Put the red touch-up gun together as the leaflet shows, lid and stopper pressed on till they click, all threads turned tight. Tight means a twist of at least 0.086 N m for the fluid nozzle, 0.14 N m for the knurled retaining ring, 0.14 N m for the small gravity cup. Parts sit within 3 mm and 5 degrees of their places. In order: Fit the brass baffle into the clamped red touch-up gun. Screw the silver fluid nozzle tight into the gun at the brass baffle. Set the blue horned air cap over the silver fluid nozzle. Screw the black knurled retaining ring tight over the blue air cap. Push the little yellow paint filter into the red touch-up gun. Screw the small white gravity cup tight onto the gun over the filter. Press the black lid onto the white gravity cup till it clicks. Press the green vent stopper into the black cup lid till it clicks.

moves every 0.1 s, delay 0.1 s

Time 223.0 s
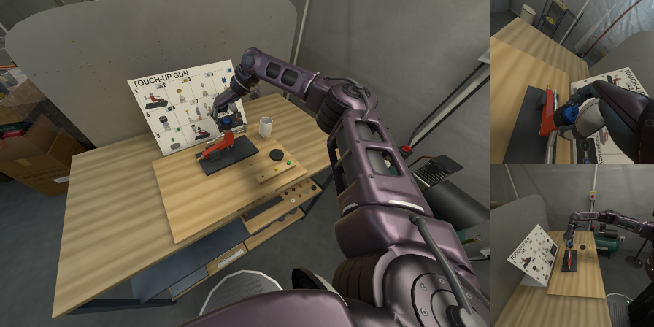C551 R485586368501600500400501508037t513512605i520562606m505563605r492533555l483533550e555546322

R500499499501553500500t501516497i499495498m500494498r500500497
R499499499501552501500t501514498i499493499l500500498
R499499499500551501500i498491498m500492498l500500498
R499499499500552500500r500500498
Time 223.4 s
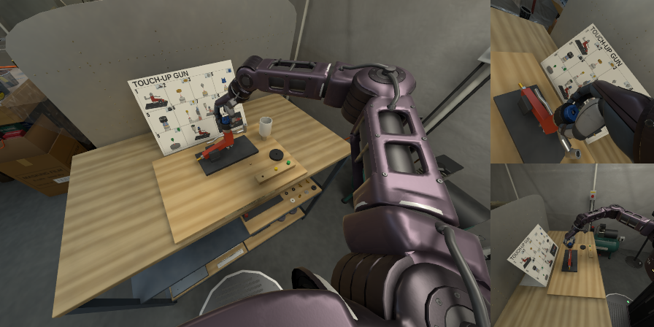C551 R485587368501600500431501572035t513515604i520563605m505563605r492533552l482533548e559536320

R499499499500555500500i499492499r500500498l500500498e476480501
R500499499501559500500r500500498
R500499499501560500500e454478500
R500500499500560500500r500500498l500501498e441469494
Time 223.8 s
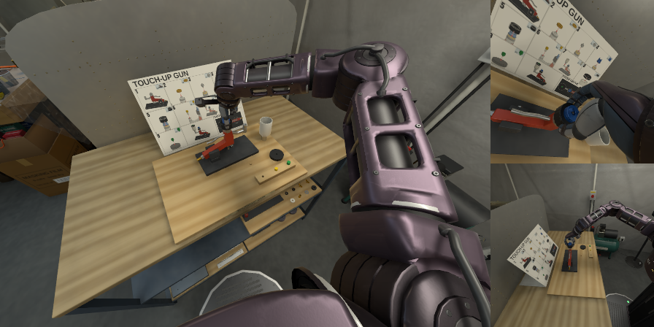C551 R485587368500600499512501599034t513515604i521562605m505562605r492533550l482533546e547528320

R500499499500561500500e433470489
R500499499500561499500t501513498m500494499e431482486
R500499499501550499500t501506499i499497499m500498499e439491486
R500499498501535500500t499500500i500501500m500501500r500500501l500499501e454495486
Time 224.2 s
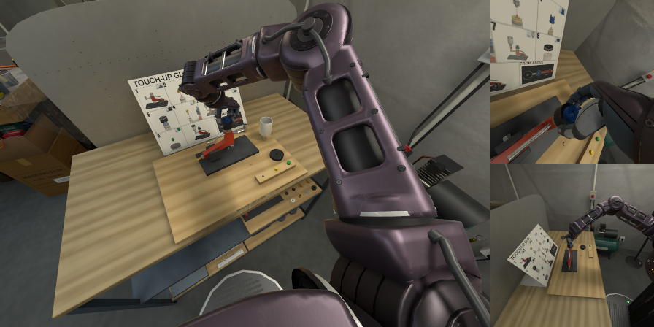C551 R485587368500600499576500565035t512514604i521562605m505562605r492533549l482534544e521520315

R500499498501518500500t500498500i500503500m500503500
R500499499500507500500t500496500i500505500m500505500
hold
Rm500502500
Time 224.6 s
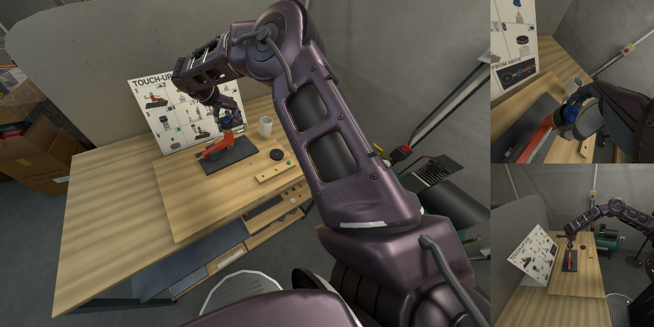C551 R485586368500600499583500556043t512511605i521566605m505567605r492533550l482533545e515519313

Rt501500500i500502500r500500501l500500501
R499499498500493500500i500501500r500500502l501499502e503493498
R499500498500472500500t500501500m500501500r499501504l501499502e524487501
R500500499500452500500i499500500l501499502e548489507
